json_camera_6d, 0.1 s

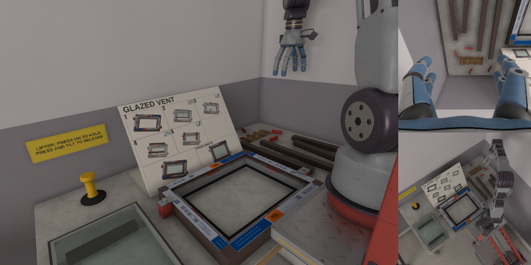R 364 -250 874, 6 93 37, -79 27 -55, 123, tips 18 -70 147, 18 70 147, -18 70 147, -18 -70 147. Base. Camera 429, -6 -93 -37
{"arm": {"position": [0.364, -0.250, 0.874], "rotation": [0.613, 0.261, -0.746, -0.788, 0.273, -0.552], "gripper": 0.123, "thumb": [0.018, -0.070, 0.147], "index": [0.018, 0.070, 0.147], "middle": [-0.018, 0.070, 0.147], "ring": [-0.018, -0.070, 0.147]}, "base": [0.000, 0.000, 0.000]}

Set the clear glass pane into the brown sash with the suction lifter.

{"arm": {"position": [0.329, -0.233, 0.832], "rotation": [0.652, 0.239, -0.719, -0.755, 0.284, -0.591], "gripper": 0.106, "thumb": [0.018, -0.060, 0.147], "index": [0.018, 0.060, 0.147], "middle": [-0.018, 0.060, 0.147], "ring": [-0.018, -0.060, 0.147]}, "base": [0.000, 0.000, 0.000]}
